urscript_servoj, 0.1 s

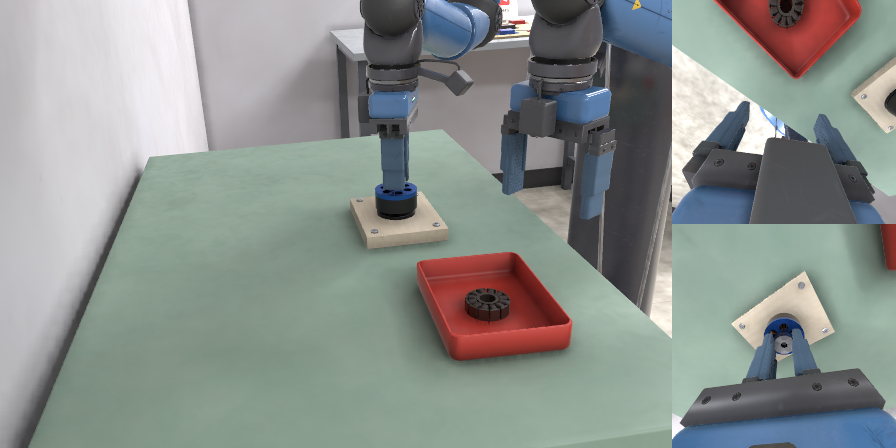R joints -10 -6 113 0 -106 76, 386 -162 72, 0 0 -100, 92 40 0, 25. L joints -26 1 109 0 -110 12, 401 59 95, 0 0 -100, -23 -97 0, 94. Torso joints 801. Base. Camera 1083 309 376, -70 -59 -40, -62 78 -6
servoj([-0.1711, -0.1128, 1.9718, 0.0036, -1.8587, 1.3292]) # right
rq_move(187) # right
servoj([-0.4503, 0.0248, 1.9001, 0.0044, -1.9223, 0.2156]) # left
rq_move(1) # left
set_torso([0.801])
set_base([0.000, 0.000, 0.0000])

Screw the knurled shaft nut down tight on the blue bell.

servoj([-0.1691, -0.1106, 1.9687, 0.0030, -1.8568, 1.8112]) # right
rq_move(255) # right
servoj([-0.4500, 0.0260, 1.8982, 0.0045, -1.9221, 0.2154]) # left
set_base([0.000, 0.000, -0.0004])
